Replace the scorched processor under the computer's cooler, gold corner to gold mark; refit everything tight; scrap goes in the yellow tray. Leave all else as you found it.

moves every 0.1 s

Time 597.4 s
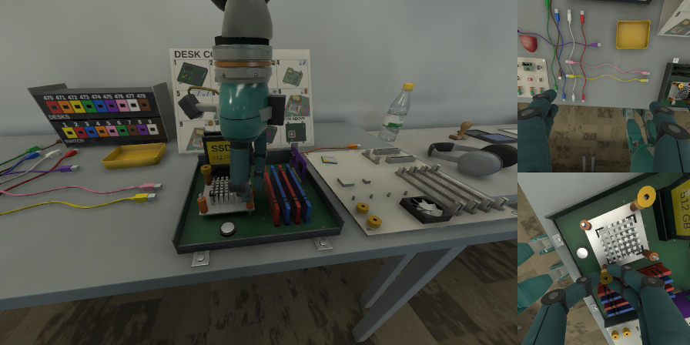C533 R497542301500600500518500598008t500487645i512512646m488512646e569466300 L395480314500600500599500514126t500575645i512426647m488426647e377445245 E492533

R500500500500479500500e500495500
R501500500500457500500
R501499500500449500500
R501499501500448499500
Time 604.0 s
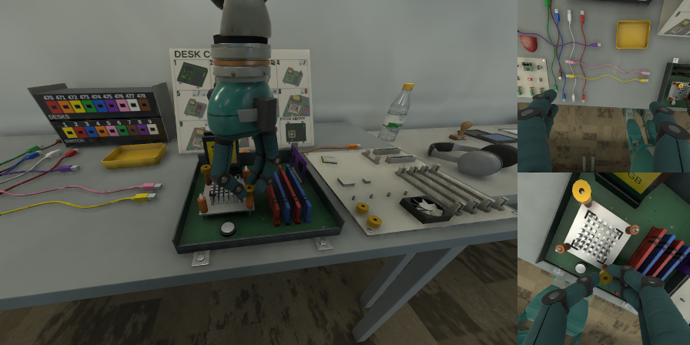C533 R496542301500600500568500573008t500487645i512512646m488512646e569466300 L395480314500600500599500514126t500575645i512426647m488426647e377445245 E492533

R501500500500446500500
R501500500500446499500
R501500500500446499500
R501500500500446500500e501495500
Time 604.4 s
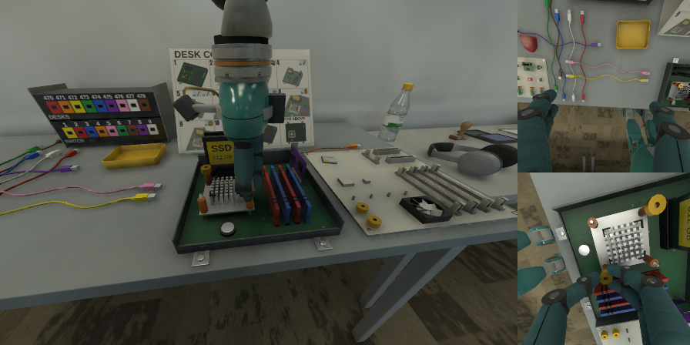C533 R497542301500600500495500600008t500487645i512512646m488512646e569466300 L395480314500600500599500514126t500575645i512426647m488426647e377445245 E492533

R501500501500446500500
R501499501500445499500
R501500501500446499500
R501500501500445499500
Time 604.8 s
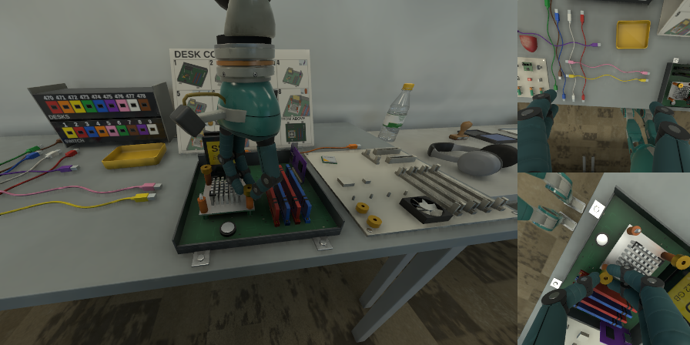C533 R497542301500600500431500573008t500487645i512512646m488512646e569465300 L395480314500600500599500514126t500575645i512426647m488426647e377445245 E492533

R500499501500446500500e500496500
R500500501500446500500
R500500501500446499500
R500500501500445499500
